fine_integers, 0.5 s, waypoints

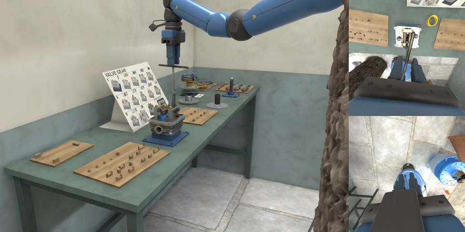R 284 -488 96, 0 0 -100, -81 -58 0, 16. L 727 185 330, 0 0 -100, 17 -99 0, 26. Base. Camera -104 1084 484, 65 -70 -30, -74 -68 0
28375,-48819,9596,-27937,14319,40,1554,72659,18520,32983,-31294,-2607,-15,2554,0,0,0

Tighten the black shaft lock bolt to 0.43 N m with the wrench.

28375,-48811,9601,-27936,14320,38,1497,72728,18508,33218,-25571,-18222,5,2554,-2,0,0
